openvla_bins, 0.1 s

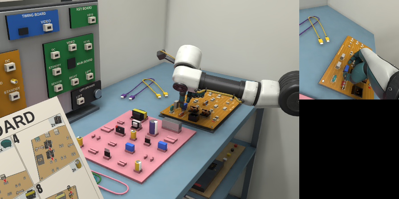R 125 7 1101, -18 85 50, 56 -33 76, 19, tips 15 23 124, 15 71 126, 6 43 73, -10 40 63, -22 39 58. Base. Camera 489, 3 -92 -40

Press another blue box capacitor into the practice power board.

127 126 123 128 118 122 49 128 128 128 128 128 128 128 128 128 128 128 128 128 128 128 128 128 128
